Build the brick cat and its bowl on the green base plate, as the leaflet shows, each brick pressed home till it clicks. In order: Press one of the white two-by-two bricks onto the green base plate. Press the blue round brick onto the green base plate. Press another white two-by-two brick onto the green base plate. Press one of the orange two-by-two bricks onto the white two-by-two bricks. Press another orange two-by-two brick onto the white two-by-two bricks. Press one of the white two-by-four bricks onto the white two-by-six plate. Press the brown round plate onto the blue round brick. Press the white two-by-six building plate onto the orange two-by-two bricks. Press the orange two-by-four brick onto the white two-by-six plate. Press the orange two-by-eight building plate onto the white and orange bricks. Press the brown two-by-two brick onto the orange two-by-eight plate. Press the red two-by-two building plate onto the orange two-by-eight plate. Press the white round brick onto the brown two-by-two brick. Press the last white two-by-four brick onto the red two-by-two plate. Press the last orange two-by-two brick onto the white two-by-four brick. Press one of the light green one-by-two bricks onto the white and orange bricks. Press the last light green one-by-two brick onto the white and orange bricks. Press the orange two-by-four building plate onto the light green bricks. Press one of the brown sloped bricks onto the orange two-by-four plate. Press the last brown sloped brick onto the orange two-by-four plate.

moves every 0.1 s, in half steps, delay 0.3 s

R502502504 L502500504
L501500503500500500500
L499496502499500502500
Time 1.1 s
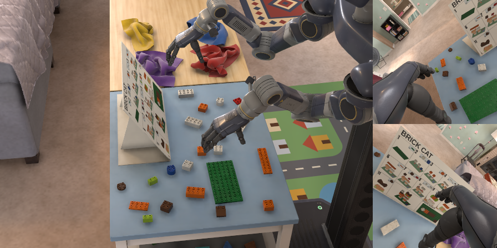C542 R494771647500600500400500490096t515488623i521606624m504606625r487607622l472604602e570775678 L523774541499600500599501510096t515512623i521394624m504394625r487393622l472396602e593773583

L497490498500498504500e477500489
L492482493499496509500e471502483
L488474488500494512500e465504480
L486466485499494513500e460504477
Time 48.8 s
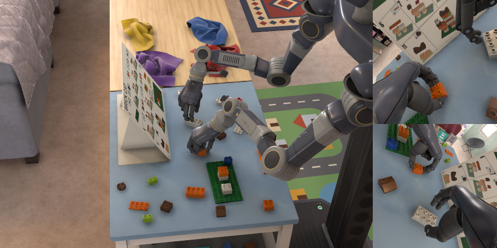C542 R501827636500600500456500410043t515518624i524576625m507575625r490540566l479539559e583792658 L508834595500600500600500502026t515474624i523433625m506433625r490459563l479460557e565779526

L532452433500496500500e544516424
L535466423498494499500t502473491r500499497l500499498e557520422
L537482417498494499500e570522423
L538492416499494497500e582522423
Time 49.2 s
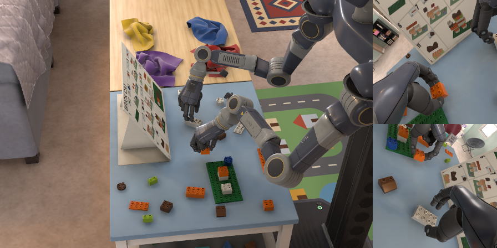C542 R501827636500600500456500410043t515518624i524576625m507575625r490540566l479539559e583792658 L512823584499600501600501505026t515474624i524433625m507433625r490460559l479461554e570780514

L540500415499494497500r499499499l500499499e592518426
L539506417498494499500e597512429
L534514422e593504436
L528522436498496499500r500499499l500499499e580496442
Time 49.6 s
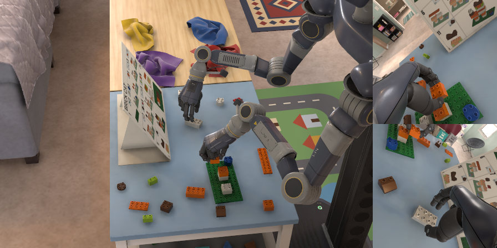C542 R501827636500600500456500410043t515518624i524576625m507575625r490540566l479539559e583792658 L519819567499600501600501509026t515474624i524434625m507433625r490459557l479460552e580783503

L518526464
L509526489
L502518501
hold
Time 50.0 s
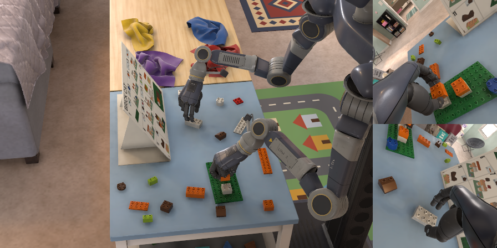C542 R501827636500600500456500410043t515518624i524576625m507575625r490540566l479539559e583792658 L527821550499600500599501513026t515474624i524434625m507433625r490458557l478459552e597785492

L499502502
hold
L499502502500498500500
L498506499500496500500
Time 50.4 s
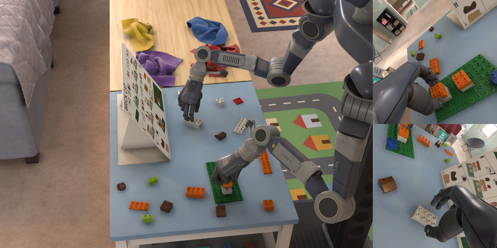C542 R501827636500600500456500410043t515518624i524576625m507575625r490540566l479539559e583792658 L528825548500600500599500513026t515474624i524434625m507433625r490457556l478458551e600785491

L499510497500494500500
L500512500500494500500
L501512503
Lt504472490m499514494
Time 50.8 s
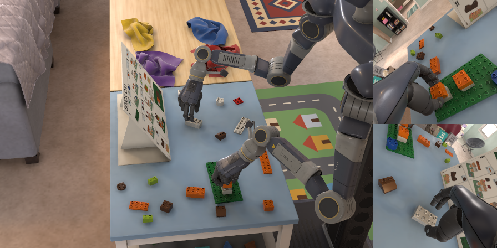C542 R501827636500600500456500410043t515518624i524576625m507575625r490540566l479539559e583792658 L528826547500600500599500514026t515474624i524434625m507433625r490457556l478458551e600786491

R501504503
R501504503
hold
L500504504
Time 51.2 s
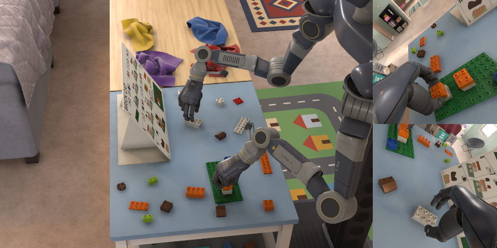C542 R501827636499600500456500410043t515518624i524576625m507575625r490540566l479539559e583792658 L528827547500600500598500517026t515474624i524434625m507433625r490457556l478458551e601786491

L499502506498502499500
L499498506498504499500
L499502506
L499506506
L500508504
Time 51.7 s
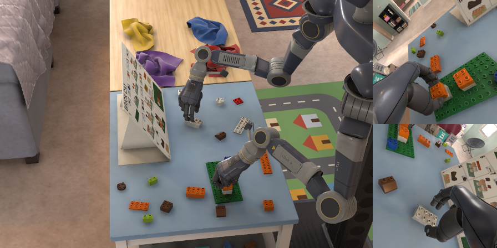C542 R501827636500600500456500410043t515518624i524576625m507575625r490540566l479539559e583792658 L528827547500600500599500516026t516474624i524434625m507433625r490457556l478458551e601786491

L500512504
L500516504
L501520503500500500500
hold
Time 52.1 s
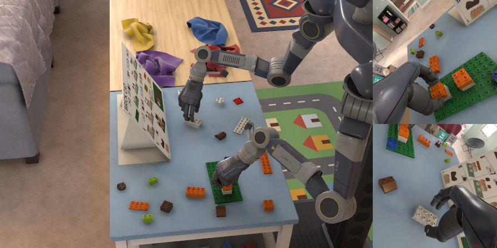C542 R501827636499600500456500410043t515518624i524576625m507575625r490540566l479539559e583792658 L528828547500600500599500515026t515474624i524434625m507433625r490457556l478458551e601786491

hold
R499520502
R498536499
R498538499499498497500
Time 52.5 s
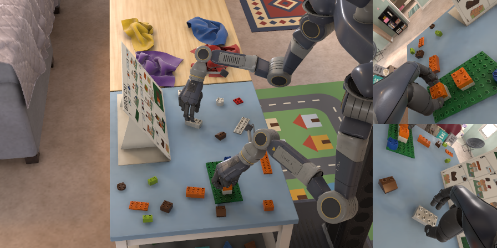C542 R501827636499600500456500410043t515518624i524576625m507575625r490540566l479539559e583792658 L528829547499600500599501515026t515474624i524434625m507434625r490457556l478458551e601786491

R498532499
R499520502
Lm499512496
hold
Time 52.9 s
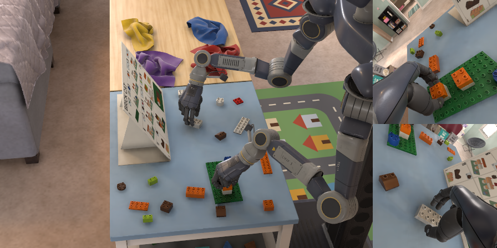C542 R501833636501600500457500410043t515518624i524576625m507575625r490540566l479539559e583792658 L528829547499600500599501515026t515474624i524434625m507434625r490457556l478458551e601786491

hold
R499502502t500505500i500495500m500496500 Lt502485497i499507498m500507498
Lt500501500i500501500m500501500
Rm500496500 Lt500502500i500499500m500499500
Rt500503500i500496500m500496500 Lt500502500i500497500m500497500
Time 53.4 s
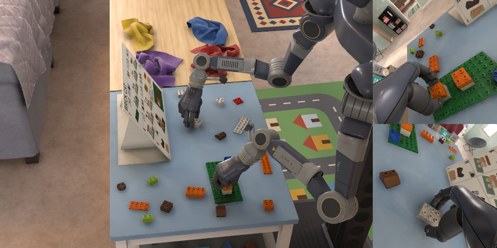C542 R501835636501600500457500410043t515518624i524576625m507575625r490540566l479539559e583792657 L528829547499600500599501515026t515474624i524434625m506434625r490457556l478458551e601786491

Rt500503500i500496500m500496500 Lt500503500i500496500m500496500
Rt500503500i500496500m500496500 Lt500506500i500492500m500492500r500501502l500501501
Rt500500501i500496500m500496500 Lm500494500r500503503l501502505
Rt501505499i499498499m500498499 L500500504t500503500r500502506l500501503
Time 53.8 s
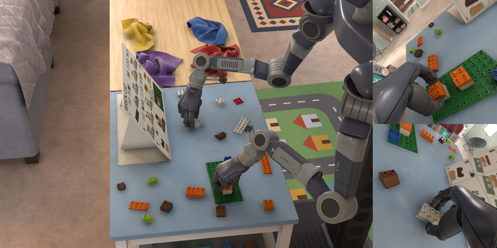C542 R501835636501600500457500410033t515523624i524571625m506570625r490540566l479539559e583792657 L528830547500600500599500515030t515477624i524432625m506432625r490457556l478458551e602786491

Rt502520495i498492498m499493497r500500498l500500498 Lr500501504l501502505
Rt504534487i498486495m499487494r500500497 Lr500500503l501501504
R501488503t504536485i498483494m499484493l501500497 L500498504r500500502
R501462503t504535485i498481494m499483493r500500497 L500492504r500500502l500500502
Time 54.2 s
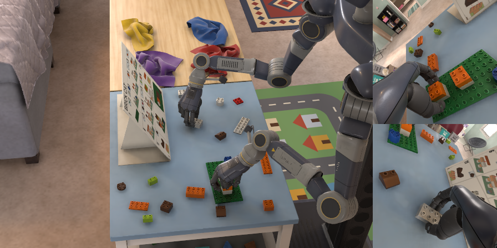C542 R501835636501600500457500410029t515523625i524567625m507567625r490540566l479539559e583792657 L528830547500600500599500515043t515483624i524425625m507425625r490460560l478460554e602786491

R501436503t503534486r500500497l501500498 L500490504r500500502l500500502
R501418503m500482493l500500498e485488514 L498494503r500500502
R502422504500500500500r500500497l500500498e482486515 L499496502r500500502
R501442503e483490509 L501496503
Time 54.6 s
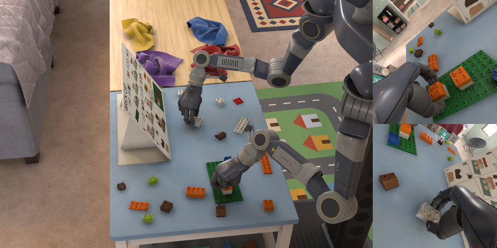C542 R501830636501600500457500410025t515527624i524567625m506567624r490540563l479539557e583792658 L528829547500600500599500515043t515483624i524424625m507425625r490460563l479461558e601786492

R502468501r500501497l500501498e486494504 L499488502
R502488501 L498472496
L497462477500498500500
Rr499501498l500501498 L496460447500496500500
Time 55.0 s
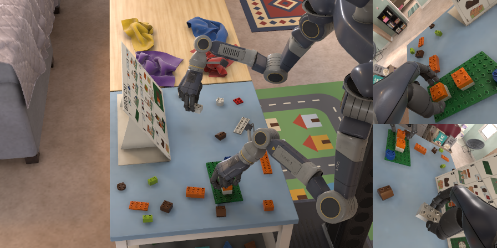C542 R501814636500600500457500410025t515527624i524567625m507567625r490540560l479539554e580790661 L528828547500600500599500515043t515483624i524424625m507425625r490460566l479461560e601786491

L496466424500496500500e539460437
L495474414500494500500e546458437
Rr500502499l500501499 L494482411498494499500e553460445
L494484411498494499500e556460452
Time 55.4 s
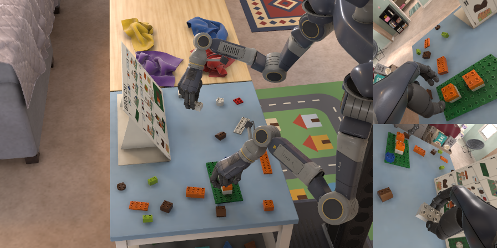C542 R501812636500600500457500410025t515527624i524567625m507567625r490541558l479541552e580789662 L527821541500600500599500517043t515483624i524424625m507425625r490460566l479461560e602784487

L494484411500494500500e557458457
L494484411500494500500e554460462
R501502503 L494484415500494500500e549462468
L496486424500494500500e543466474
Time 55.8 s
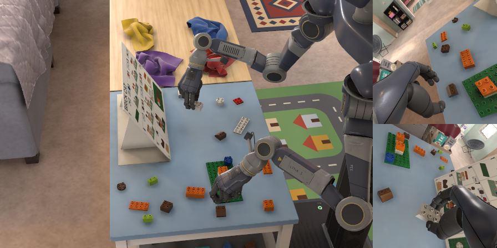C542 R501812635500600500457500410025t515527624i524567625m507567625r490543556l478542551e580789662 L526816520500600500598500521043t515483624i524424625m507425625r490460566l479461560e610776477

L496490440e534472481
L496494459497496501500e526480487
L499496478
hold
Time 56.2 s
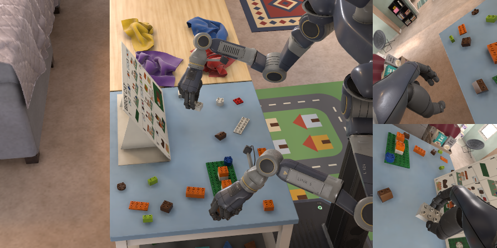C542 R501812636500600500457500410025t515527624i524567625m507567625r490543556l478542551e580789662 L525812499500600500597500526043t515483624i524424625m507425625r490460566l479461560e619768470

L501502503500500500500
hold
hold
L502500504 B500500498
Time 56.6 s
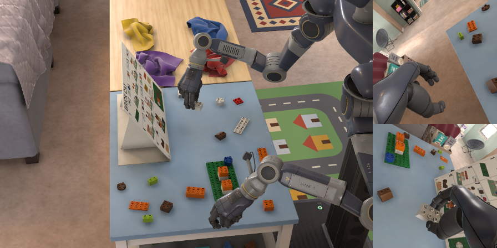C542 R501812636500600500457500410025t515527624i524567625m507567625r490543556l478542551e580789662 L524811494500600500596500527043t515483624i524424625m507425625r490460566l479461560e620766469

B501499490
B501497480
B502496469
B502493459
B503491449
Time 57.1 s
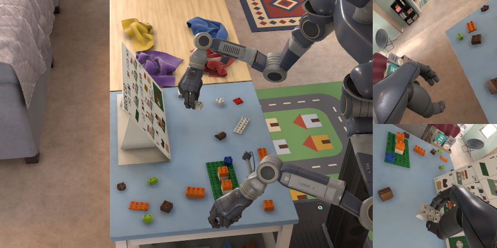C542 R501812637500600500456500410025t515527624i524567625m507567625r490543556l478542551e580789662 L523811495500600500596500526043t515483624i524424625m507425625r490460566l479461560e618766469

B504490441
B504490436
B504491432
B504492428
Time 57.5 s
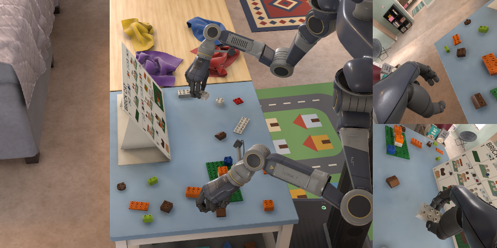C542 R509811655500600500446500416025t515527624i524567625m507567625r490543556l478542551e588789670 L514810511499600500599501515043t515483624i524424625m507425625r490460566l479461560e603766473

B504492425
B503491423
B503490423
B504490425
